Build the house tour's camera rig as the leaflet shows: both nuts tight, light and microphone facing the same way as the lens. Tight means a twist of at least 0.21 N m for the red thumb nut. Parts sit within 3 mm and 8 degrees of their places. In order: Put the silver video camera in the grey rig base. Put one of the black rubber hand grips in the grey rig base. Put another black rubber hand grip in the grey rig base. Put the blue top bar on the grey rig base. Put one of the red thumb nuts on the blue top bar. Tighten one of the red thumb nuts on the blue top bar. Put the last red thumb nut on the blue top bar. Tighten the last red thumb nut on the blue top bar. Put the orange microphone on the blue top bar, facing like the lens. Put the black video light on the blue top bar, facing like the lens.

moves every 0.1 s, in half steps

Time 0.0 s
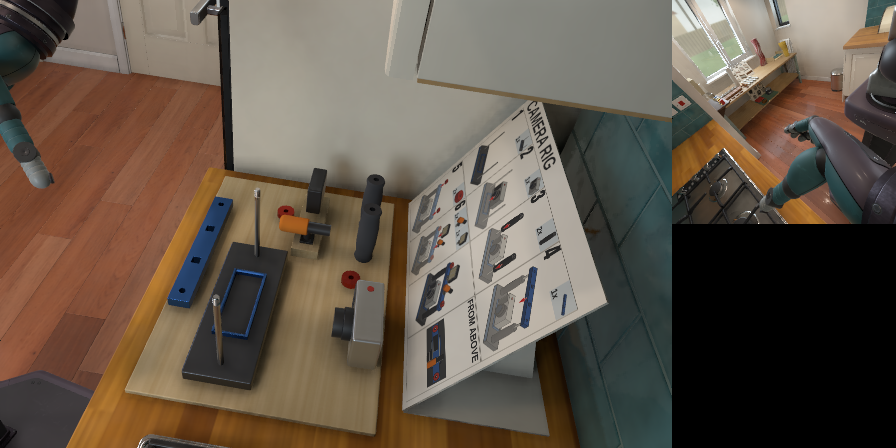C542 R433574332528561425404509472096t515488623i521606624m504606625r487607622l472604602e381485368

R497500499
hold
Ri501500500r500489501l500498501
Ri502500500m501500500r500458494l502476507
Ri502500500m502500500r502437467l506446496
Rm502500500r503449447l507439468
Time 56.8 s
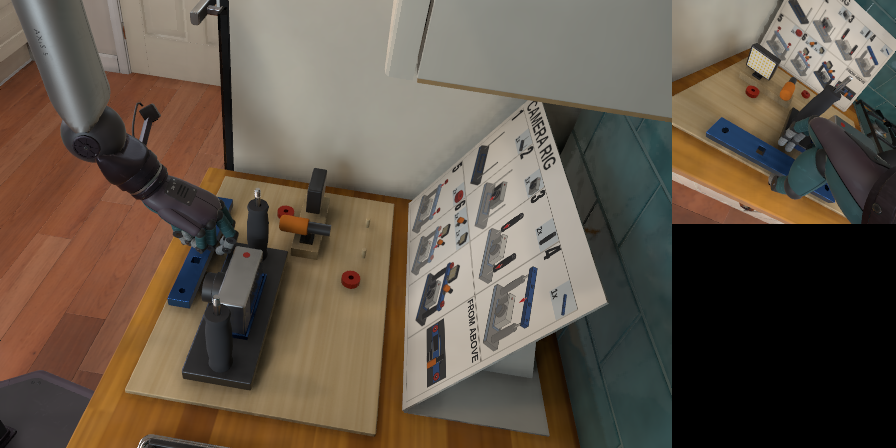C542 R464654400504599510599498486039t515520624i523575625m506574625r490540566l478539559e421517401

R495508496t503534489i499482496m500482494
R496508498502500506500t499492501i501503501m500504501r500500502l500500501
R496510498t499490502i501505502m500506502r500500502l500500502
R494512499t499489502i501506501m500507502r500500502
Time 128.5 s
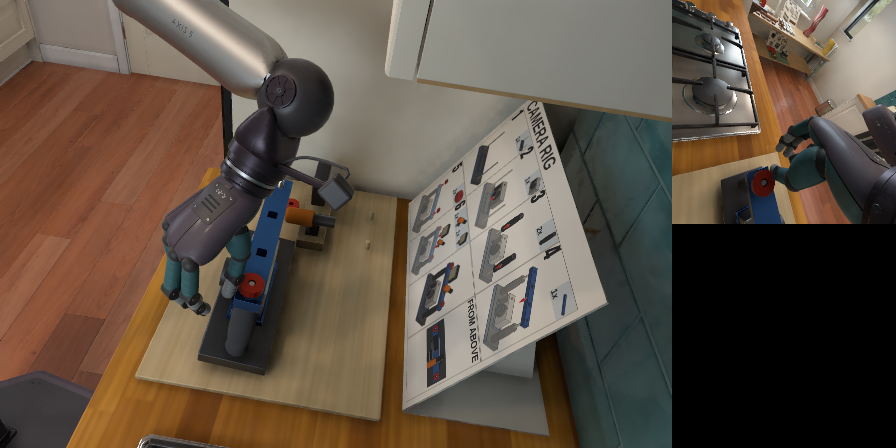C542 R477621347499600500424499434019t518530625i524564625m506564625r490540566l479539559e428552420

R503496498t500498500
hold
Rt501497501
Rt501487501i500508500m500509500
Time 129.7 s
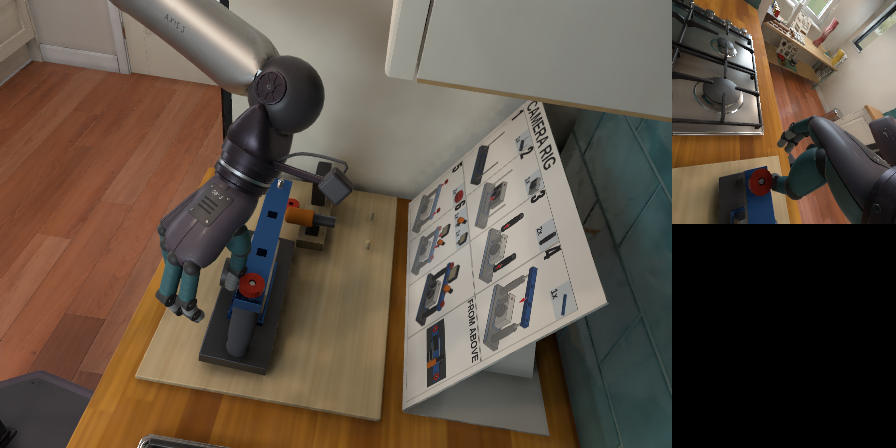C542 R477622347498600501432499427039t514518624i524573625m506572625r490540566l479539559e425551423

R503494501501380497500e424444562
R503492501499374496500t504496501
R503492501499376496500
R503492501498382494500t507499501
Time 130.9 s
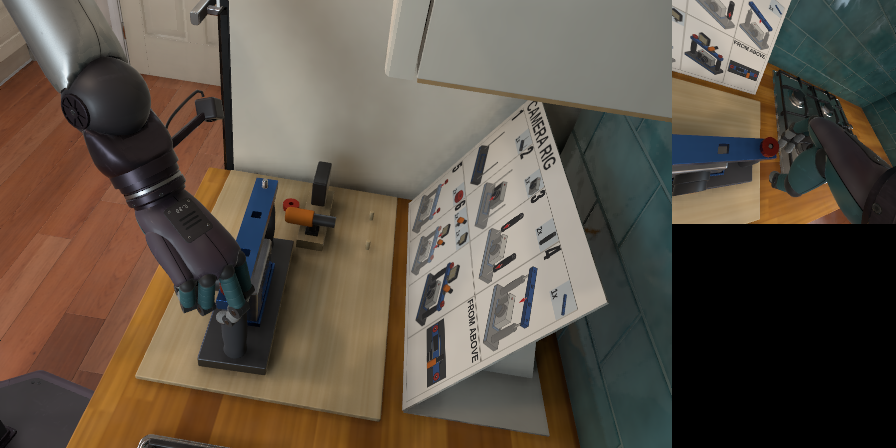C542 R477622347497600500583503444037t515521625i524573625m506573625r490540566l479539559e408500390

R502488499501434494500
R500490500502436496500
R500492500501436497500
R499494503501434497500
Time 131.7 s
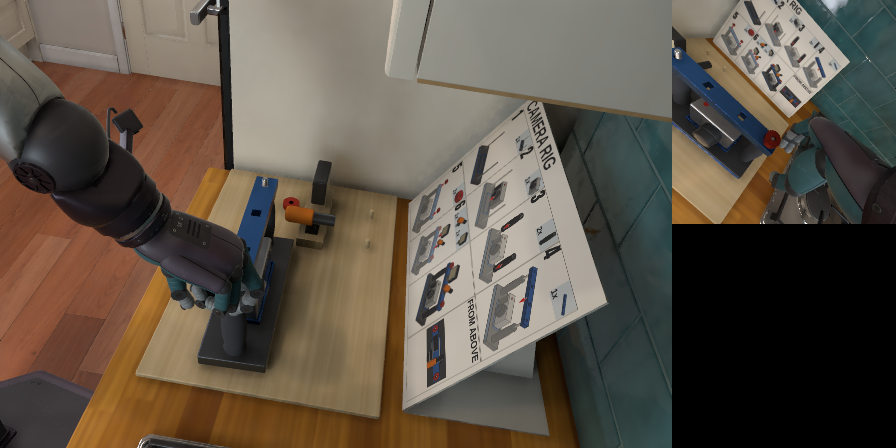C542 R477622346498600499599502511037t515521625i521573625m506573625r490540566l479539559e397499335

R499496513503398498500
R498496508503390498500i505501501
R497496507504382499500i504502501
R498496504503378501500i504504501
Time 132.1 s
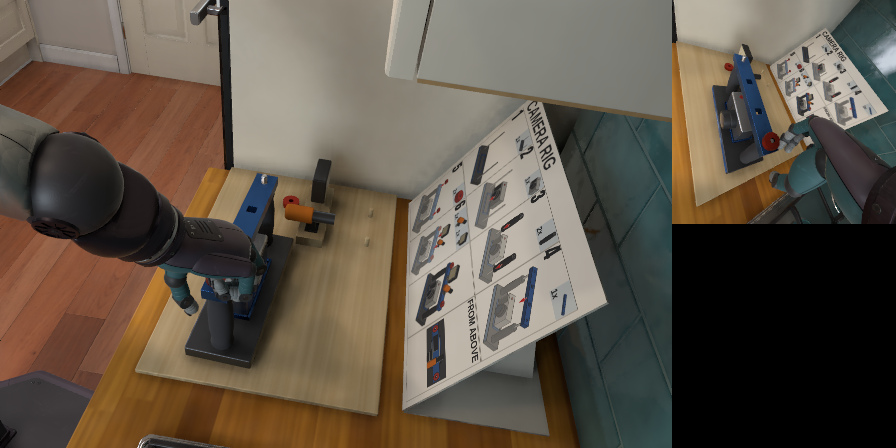C542 R478621347499600499579501561035t515521625i524570625m506573625r490540566l479539559e389519306

R497498502503374501500
R495500503503372501500i502504500
R495500506504366502500
R493502507502362503500i500503500
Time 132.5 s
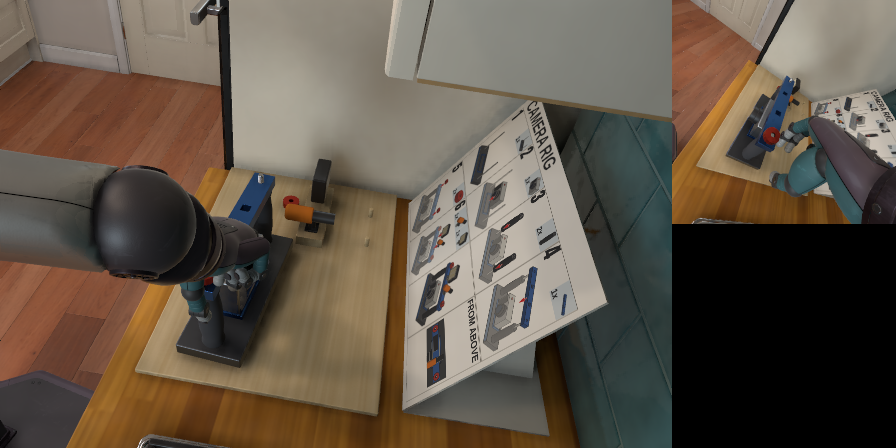C542 R478620346501600499525501597037t515521625i525573626m506573625r490540566l479539559e394540296

R493504507502384503500
R492504506502422503500
Ri501499500
Ri501498500
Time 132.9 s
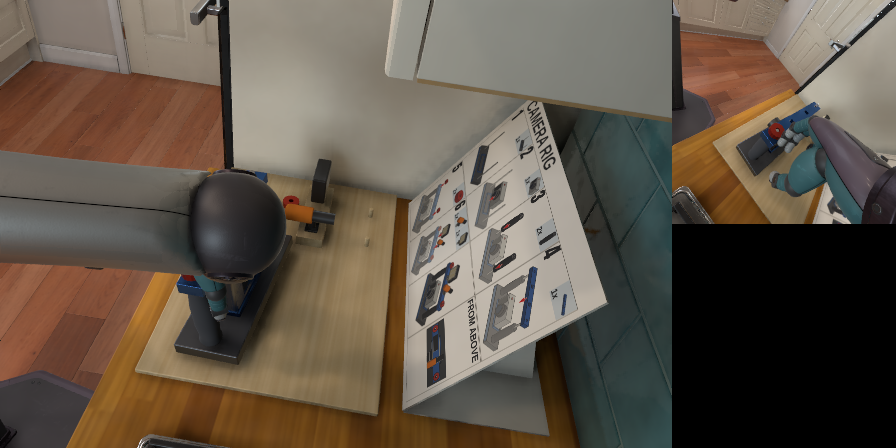C542 R478620347501600501476499597038t515521625i524575625m506573625r490540566l479539559e405548300

R490508500
hold
hold
hold
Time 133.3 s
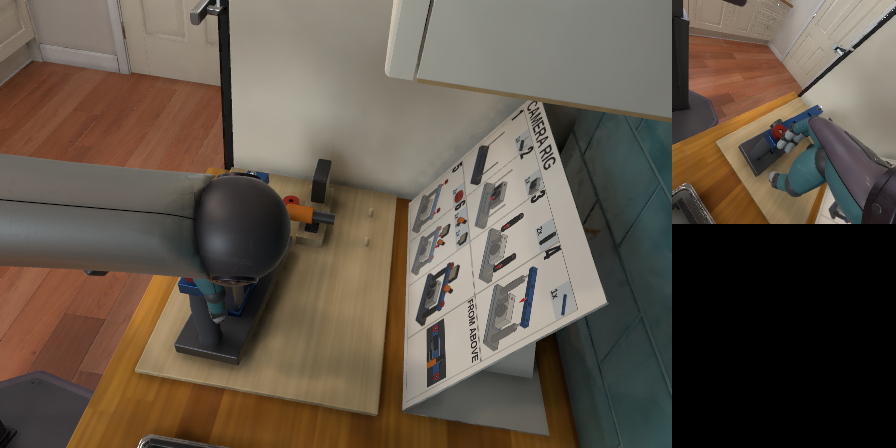C542 R478620347500600501474499597035t515521625i523570625m506573625r490540566l479539559e405548300

hold
Ri502505501
Ri502506501
Ri502507501
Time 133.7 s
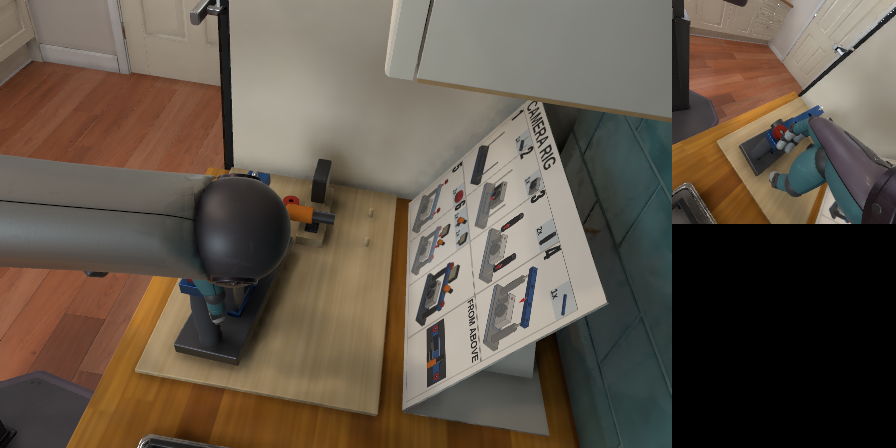C542 R478620346500600501474499597035t515521625i523569625m506573625r490540566l479539559e405548300

Ri502507501
R496504505i502508501
R499504506i502509501
R503504505
R503504505i502509501
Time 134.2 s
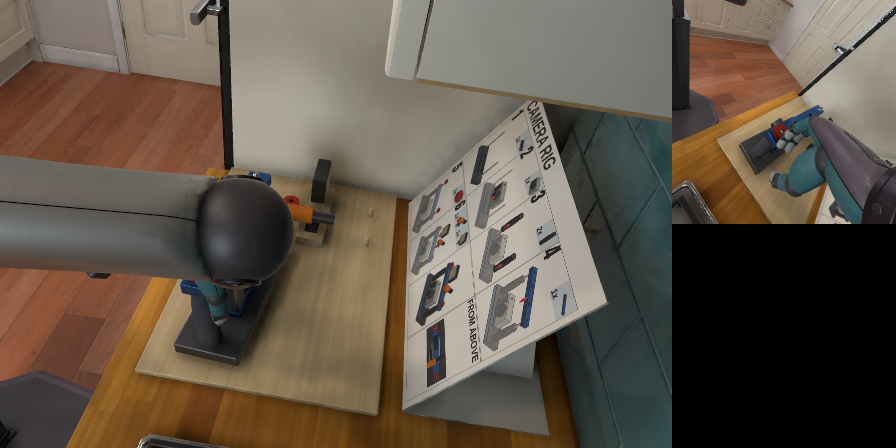C542 R479620346500600501474499596036t515521625i524571625m506573625r490540566l479539559e406548300

R505504507
R505502507i502509501
R506502505i501509500
R506502505
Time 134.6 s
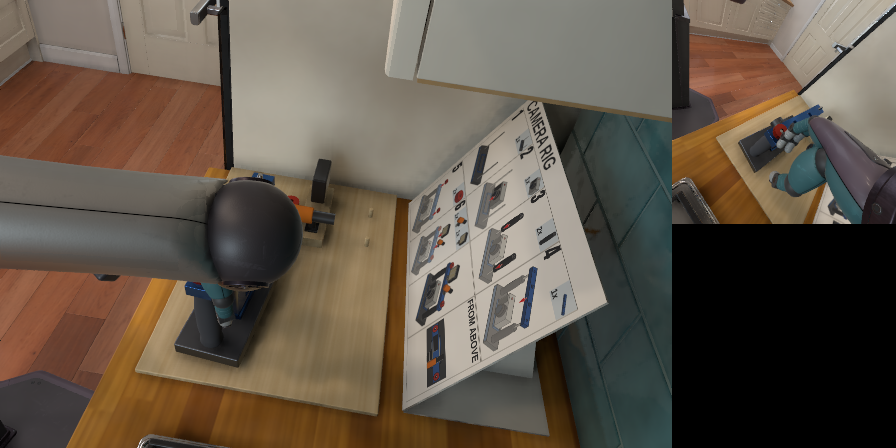C542 R480620345500600501474500596036t515521625i524571625m506573625r490540566l479539559e407549301

R506500505i501509500
R507498507i501510501
R507494507
R507486507
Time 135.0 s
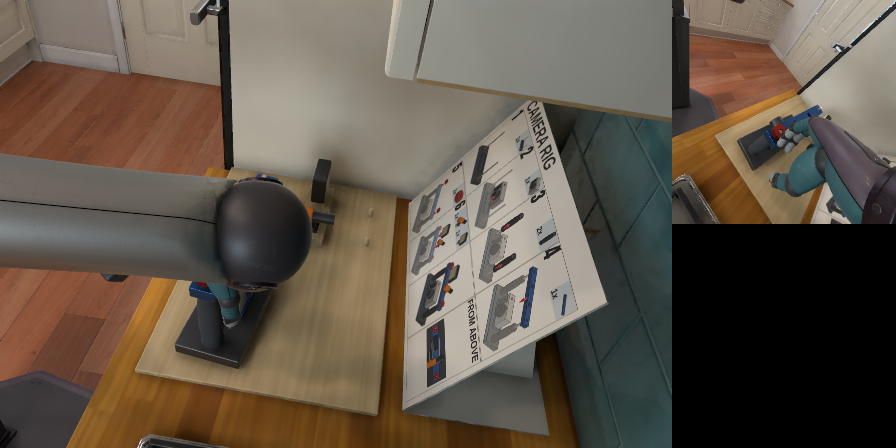C542 R482620345500600501473499596037t515521625i524574625m506573625r490540566l479539559e408549302

R506478508
R503472508
R499472506i500503500
R498480504498500501500i500500499
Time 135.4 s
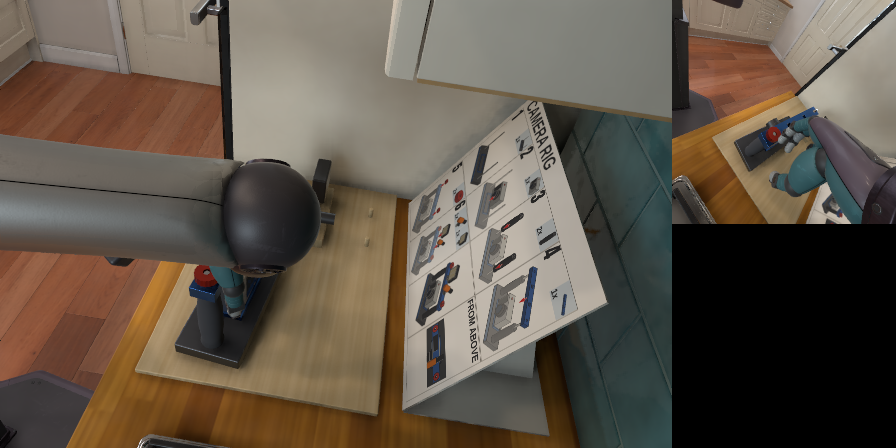C542 R483616346500600501473499596041t515521625i525580626m506573625r490540566l479539559e409547303

R498488501i499494500
Ri499493500
hold
hold
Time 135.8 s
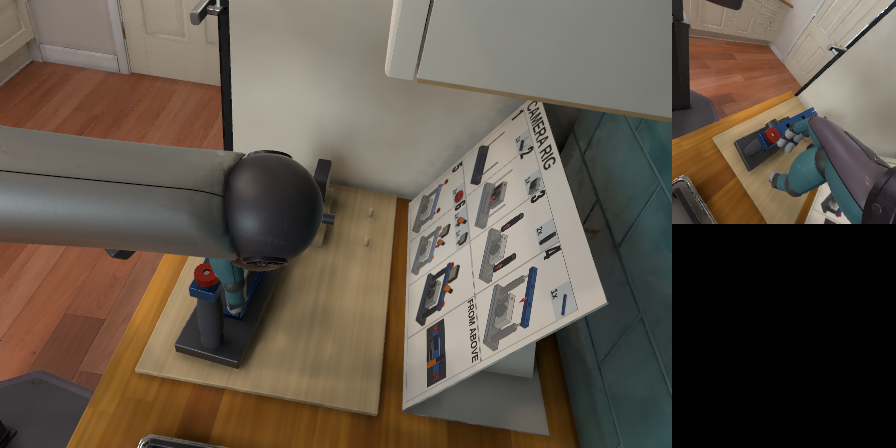C542 R483615346500600500473500596037t515521625i524573626m506573625r490540566l479539559e409546303

hold
R483498514t500499500i500501500m500502500
R471498528
R460498540
R456500542
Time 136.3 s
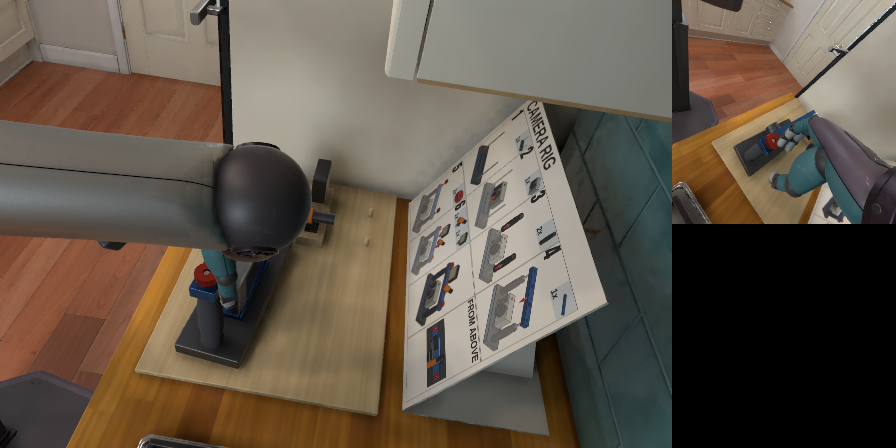C542 R480615348499600500473500596039t515520625i524574626m506574626r490540566l479539559e407545302

R460502540
R465506534
R475514524502500499500
R486520515
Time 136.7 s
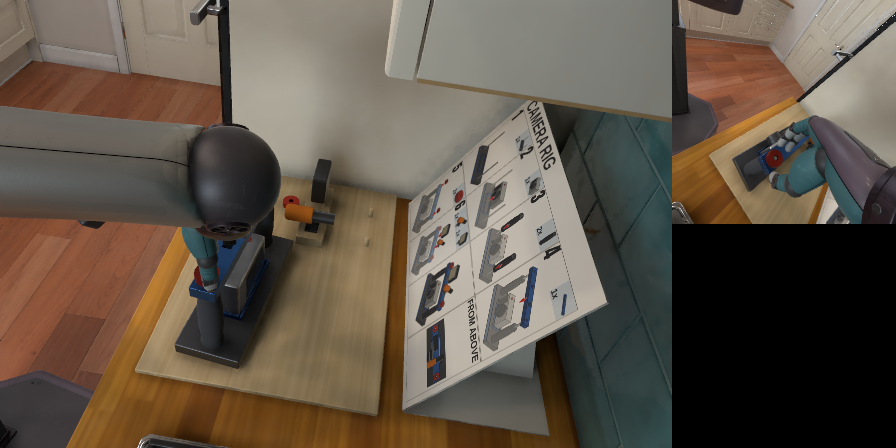C542 R474616354500600500473500596039t515520625i524574626m506574626r490540566l479539559e405543301

R492524506
R496524501e504522495
R497518499
hold
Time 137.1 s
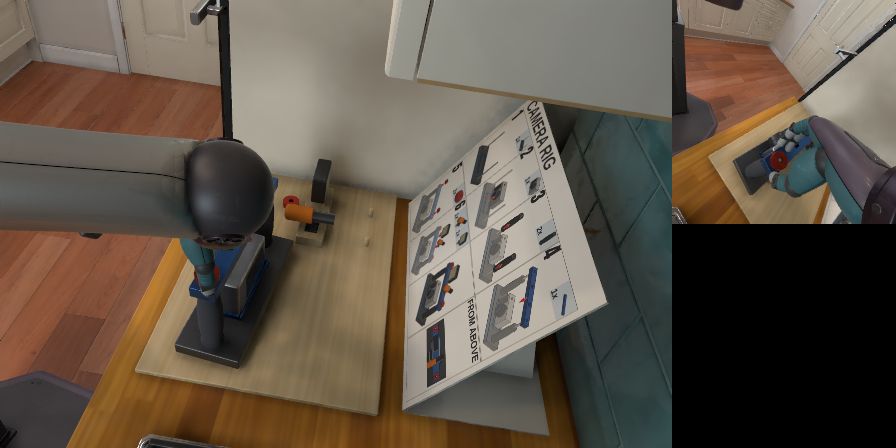C542 R474620355500600500473500596039t515520625i524574626m506574626r490540566l479539559e405545301

R498504501
hold
hold
hold
Rt500506500i500494500m500494500
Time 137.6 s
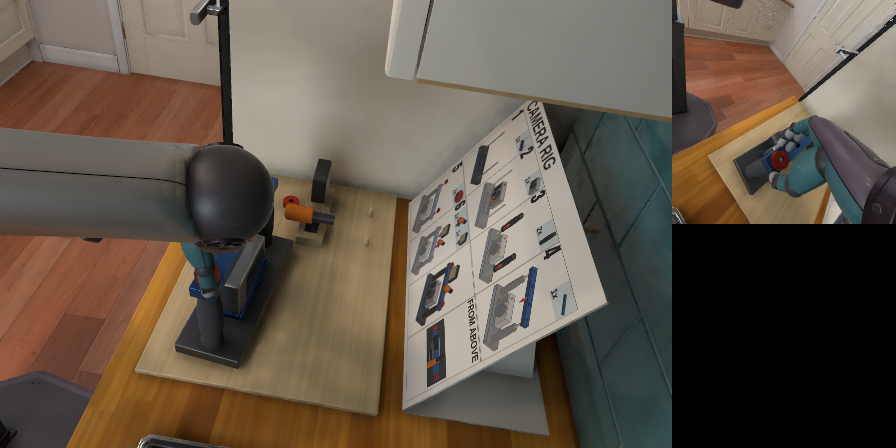C542 R474620355500600500473500596039t515520625i524574626m506574626r490540566l479539559e405546300

Rm500489500
Rt500506500i500494500m500494500
Rt500505500i500494500m500495500
Rt500502499i500498499m500498499
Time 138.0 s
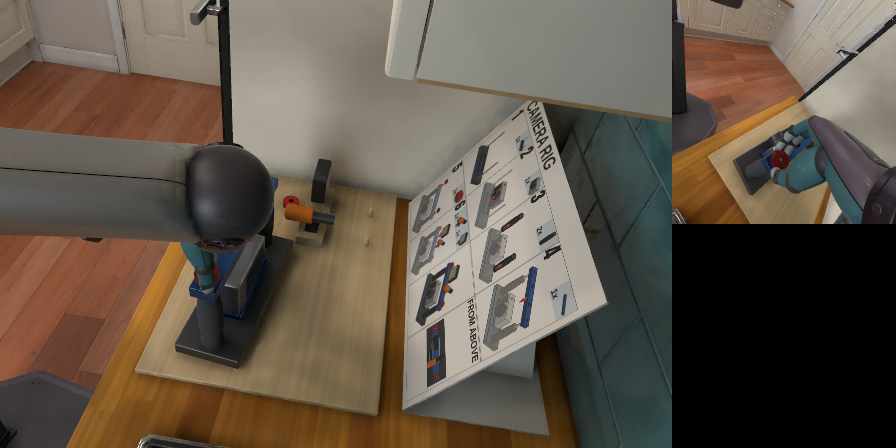C542 R474620355500600500473500596025t515526625i524567626m506567626r490540566l479539559e405546300

Rt501507498i500496499m500495498r500500499l500500499
Rt501513496i499495498m500492497r500500497l500500497
Rt501516495i499493498m499491496l501500497
R497498499r500500497
Rt501516495i499492498m499490496r500500497l501501498
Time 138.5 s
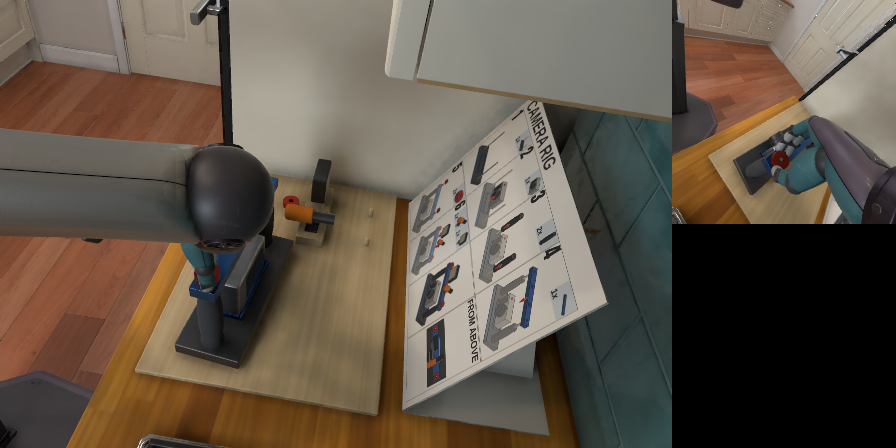C542 R474620355500600500473500596021t515529624i524565625m506566625r491540562l479539556e405546300

Rl500500498
Rt501517496r499500497l500500498
Rt501517495r499500497l500500498
Rm500490497l500501498
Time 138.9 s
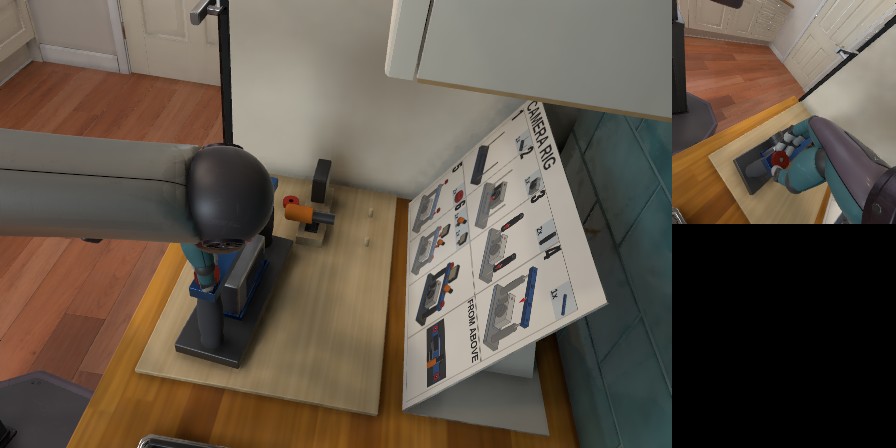C542 R474620355500600500473500596021t515529624i524564625m505566625r490540559l479540553e405546300

Rr500501498l500501498
R497498499500508500500
R497498499500542500500
R497498499500584500500r500501499l500501499
R497498499500614500500
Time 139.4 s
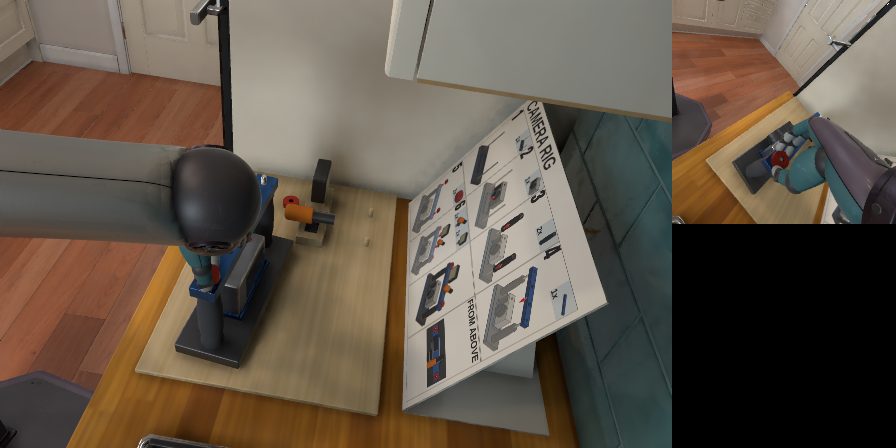C542 R474620355500600500489500599021t515529624i524564625m506565626r490541557l478541552e401544299

R497498499500628500500
R497498499500630500500r500501499
R497498499502628499500
R497498499501626497500
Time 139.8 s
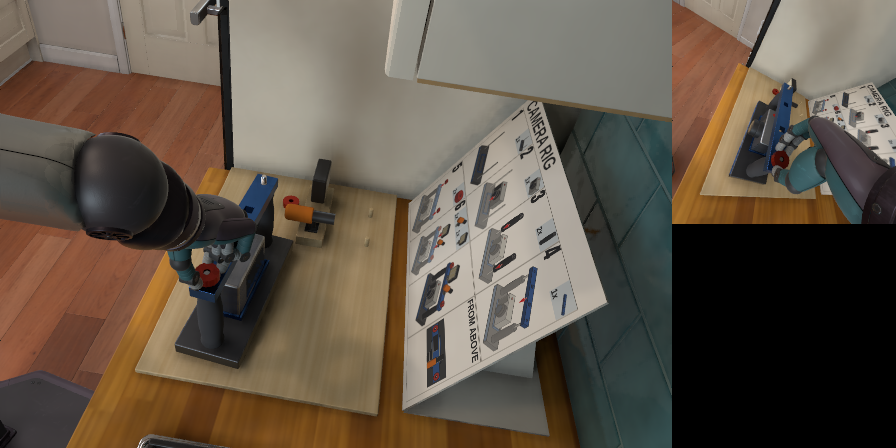C542 R474620355499600500545501589021t515529624i524564625m506566626r490542556l478542551e390528300

R497500499501622497500
R497500499499614498500t502515496
R496498498499606498500
R498498497499596498500
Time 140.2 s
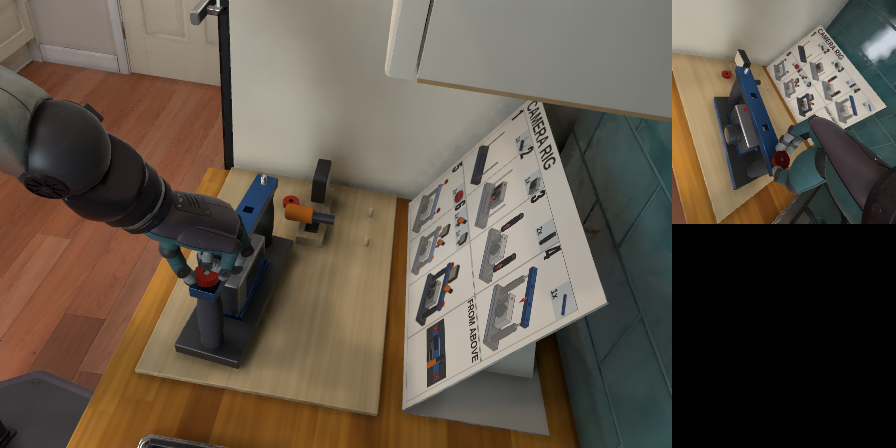C542 R474621356499600500592501540020t514529624i524564625m506566625r490542556l478542551e392505322

R498496497499586498500
R497496495499578498500
R497496495499572498500
R497496495499568498500
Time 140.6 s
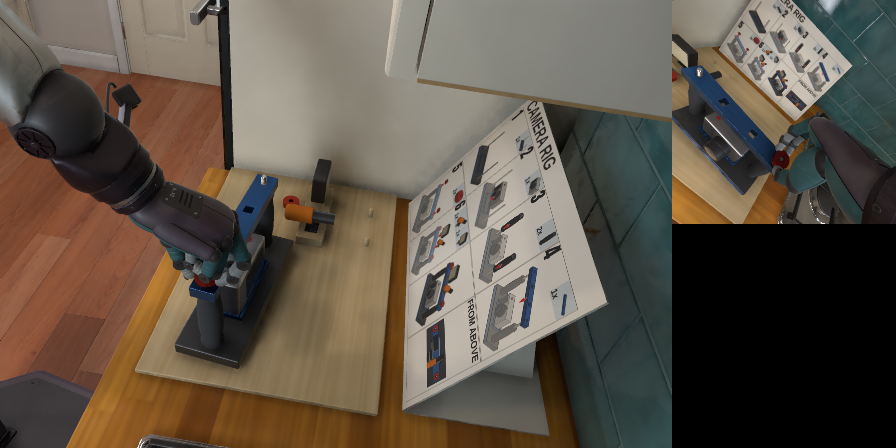C542 R474621356499600501600501498020t515529624i524564625m506565625r490542556l478542551e399495351

R497496495497566499500
R495498496497564499500
R496498498497562499500
R495498496498564501500
